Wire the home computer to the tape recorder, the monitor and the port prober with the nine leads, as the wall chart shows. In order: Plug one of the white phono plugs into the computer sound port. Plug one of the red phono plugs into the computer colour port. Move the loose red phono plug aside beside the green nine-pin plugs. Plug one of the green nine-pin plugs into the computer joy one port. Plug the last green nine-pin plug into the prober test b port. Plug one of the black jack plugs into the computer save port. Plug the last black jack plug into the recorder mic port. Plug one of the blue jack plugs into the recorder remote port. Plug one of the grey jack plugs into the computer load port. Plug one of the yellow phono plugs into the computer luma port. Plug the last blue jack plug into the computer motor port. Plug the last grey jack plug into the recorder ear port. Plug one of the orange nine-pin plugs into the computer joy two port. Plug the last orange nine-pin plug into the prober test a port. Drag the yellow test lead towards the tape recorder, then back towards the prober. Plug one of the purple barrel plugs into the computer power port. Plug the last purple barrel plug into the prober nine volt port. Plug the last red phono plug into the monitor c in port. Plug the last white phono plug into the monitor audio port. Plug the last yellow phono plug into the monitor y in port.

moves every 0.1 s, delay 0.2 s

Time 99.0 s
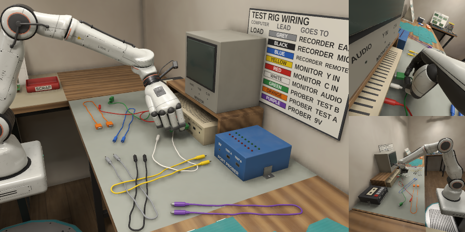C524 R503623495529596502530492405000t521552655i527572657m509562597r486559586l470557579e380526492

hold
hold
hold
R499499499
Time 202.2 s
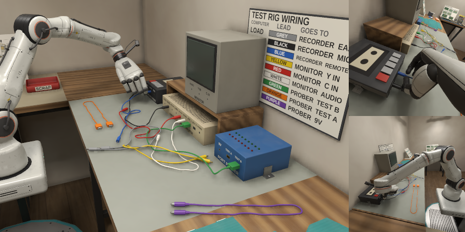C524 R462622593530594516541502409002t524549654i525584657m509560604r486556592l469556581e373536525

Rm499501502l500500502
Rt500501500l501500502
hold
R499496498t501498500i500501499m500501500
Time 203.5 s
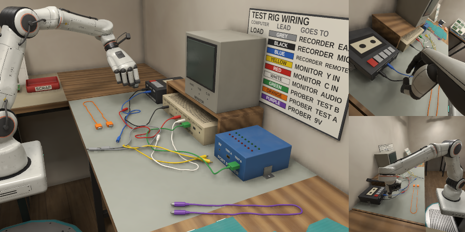C524 R444611588500599510566507425006t524547654i526586656m509562605r486557594l470555585e366527513

R468496488494475519500
R469497485495475519500
R472498480495476519500
R478499475496477519500
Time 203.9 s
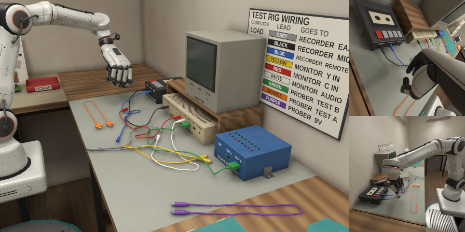C524 R428609583472596496585523453006t524547654i526586656m509562605r486557594l470555585e363524508

R485500469497478520500
R493501464498481519500
R500502463500483519500
R506503462502484519500
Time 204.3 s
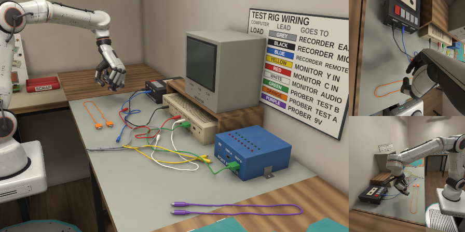C524 R419609571450584477587546481006t524547654i526586656m509562605r486557594l470555585e362522502

R510504462503484518500
R512504462505484517500
R512504462506485517500
R511504461508486516500
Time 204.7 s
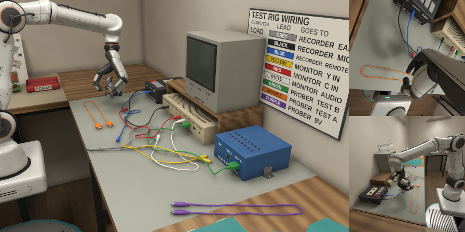C524 R421610554436569466573569503006t524547654i526586656m509562605r486557594l470555585e366522498

R511503461511485515500
R511502462513486513500
R511502462514486512500
R510502461515486510500
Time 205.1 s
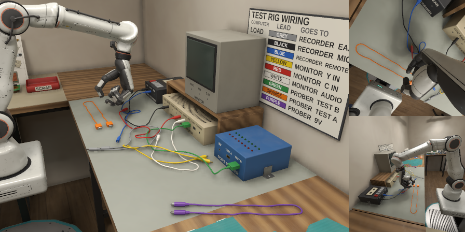C524 R425611537429558461551581528006t524547654i526586656m509562605r486557594l470555585e371523494

R510502461517487508500
R510502461518488506500
R510501461519488504500
R509500460520488501500
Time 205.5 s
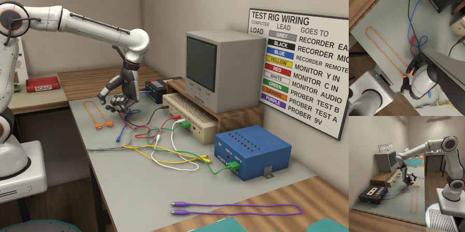C524 R429612523428557461533578553006t524547654i526586656m509562605r486557594l470555585e374523490

R509500460521489499500
R508500459521490497500
R508500459521491494500
R508500459521491492500
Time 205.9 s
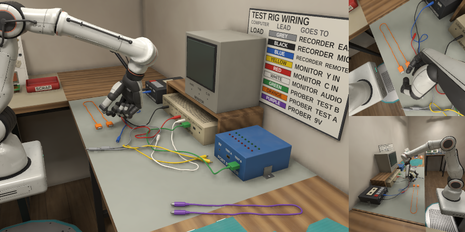C524 R434613504434569470519554582006t524547654i526586656m509562605r486557594l470555585e376523482

R508501458520491490500
R507502458519492488500
R505503460518493486500
R504505462517494486500
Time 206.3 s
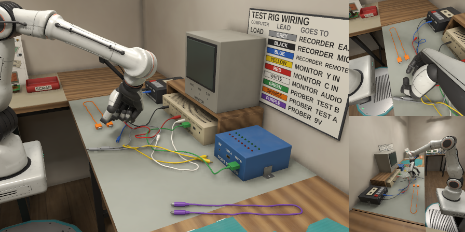C524 R439614488448584487513523596006t524547654i526586656m509562605r486557594l470555585e375523475

R502508469514496488500
R499511477510497492500
R497513486506497495500
R496513495
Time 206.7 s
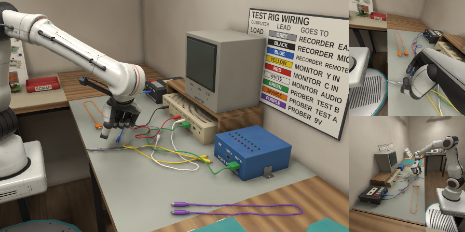C524 R442617474467594507509496600006t524547654i526586656m509562605r486557594l470555585e374523468

R495510499
R497505500
R499500501500500500500
R499499501
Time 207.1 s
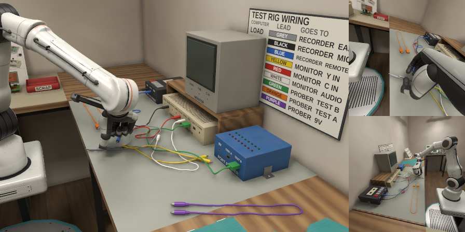C524 R440622471469595509507492599006t524547654i526586656m509562605r486557594l470555585e375524467

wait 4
R500500500
R500500501
hold
hold
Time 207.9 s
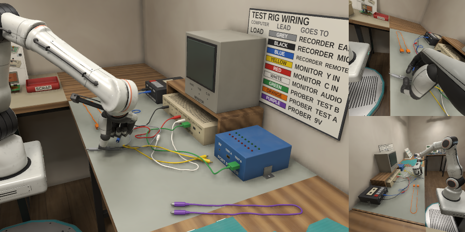C524 R440623471469595510507492599006t524547654i526586656m509562605r486557594l470555585e375524467

hold
R492502501498497500500
R484504502497494500500
R480507503496492499500
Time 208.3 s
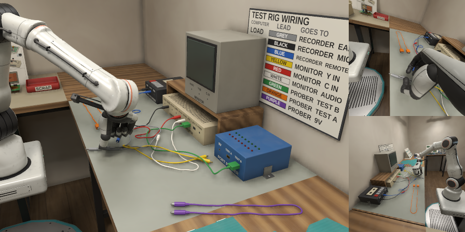C524 R439623472469595508505493600006t524547654i526586656m509562605r486557594l470555585e375524468

R481509502497492499500
R486511501498495500500
R492513501
R496511501
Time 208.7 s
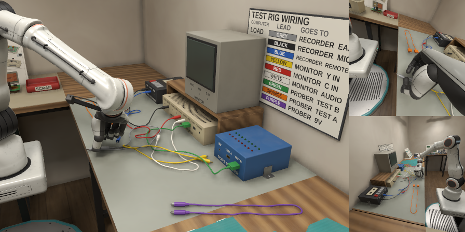C524 R432626472469595501495497600006t524547654i526586656m509562605r486557594l470555585e371522470

R497508500
R498504499
hold
hold
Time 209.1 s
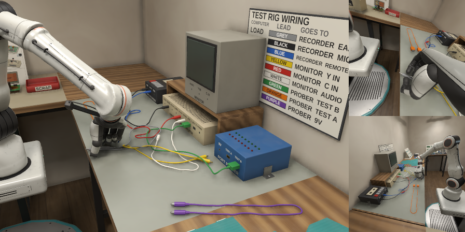C524 R431631472469595500495498600005t524548653i526586656m509562605r486557594l470555585e372522470

Rt501499502
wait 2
Rt500504501i500496501
hold
Ri500495500
Rt500503500i501495500
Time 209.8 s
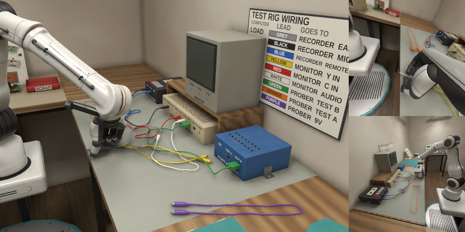C524 R431630472469595500495498600002t524549654i526584657m509562605r486557594l470555585e372522470

Rt500503500i501495500
Rt500499500i500499500
Rt501507496i501492495m500500498r500500498l500501498
Rt502517492i503484490m500500495r500500496l501500496
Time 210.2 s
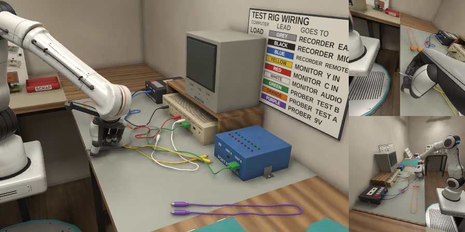C524 R431630472469595500495498600000t525551654i526580657m509562605r486557594l470555585e372522470

Rt503524488i504478486r500500496l501501496
Rm500500495r500500496l501501496
R499498501t503524488i503479487m500500496r500500496l501501496
R499494501m500500496r500501496
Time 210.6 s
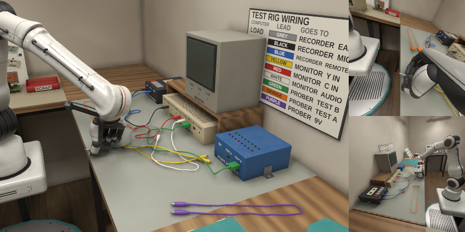C524 R430631472469595500495498600000t524553653i528577655m509562599r486557589l470556580e372522470

R500489501t504522489i504480488m500500496r500501496l500501497
R500485502t503517491i503483491m500500496r500501496l500501497
R501483503t503513493i503487493m500500496r499501496l500501497
R502484503t502510495i501490495m500500496r499501496l500501497
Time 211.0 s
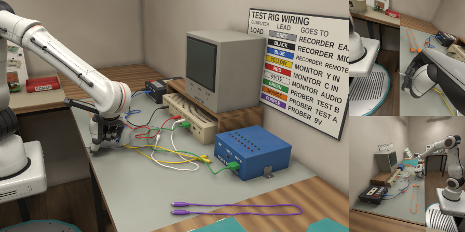C524 R430627472469595500495498600000t524554654i527578656m509562594r486558584l470558576e370522471

R501487503m500501496l500501497
R500490503r500502498l500501498
R500493502
hold
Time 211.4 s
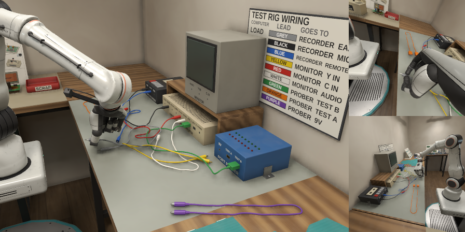C524 R431621474469595500495498600000t524553654i526578656m509563589r486559580l469559572e368521472

R500499500m500501500r499502499
hold
hold
hold
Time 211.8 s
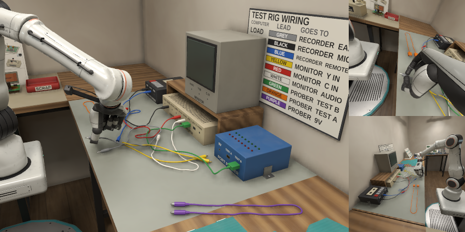C524 R431620474469595501495498600000t524553654i526578657m509564589r485561579l469559572e368521472

hold
hold
R497502498500498500500
R496503497500497500500
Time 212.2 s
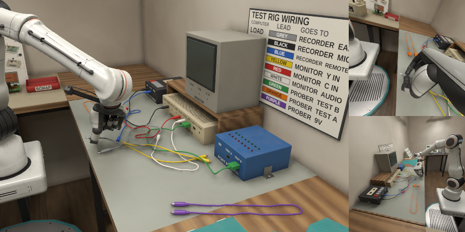C524 R431620474469595501495498600000t524553654i526578657m509564589r485561579l469559572e368521472

hold
R500499500
R503496503500503500500
R507493506500506500500
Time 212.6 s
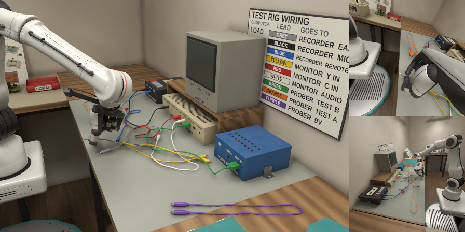C524 R430621473469595500492498600000t524553654i526578657m509564589r485561579l469559572e368521471

R510490509500508500500
R511488511500510500500
R513486513500512500500
R515485514500514499500t503512494i502489494
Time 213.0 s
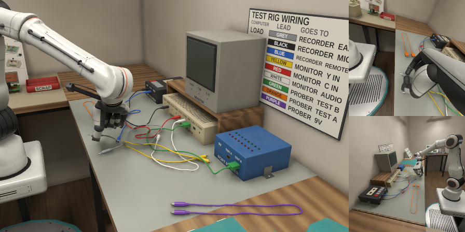C524 R435617477468595503504498600000t524553654i526578657m509564589r485561579l469559572e367521472

R516485515500515499500t503514492i503487492
R516486516500516499500t503517491i503485491
R517490516500517499500t503519489i503482489
R516494516501518499500t504522488i504480488
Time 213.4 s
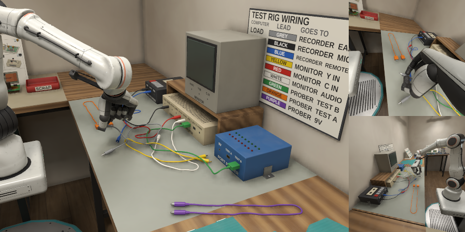C524 R442611484469595510526499597000t525553654i526578656m509564589r485561579l469559572e364520474

R516496518501519498500t504524486i504478486
R516497518500520498500
R516498518500520498500
R516498518500521498500
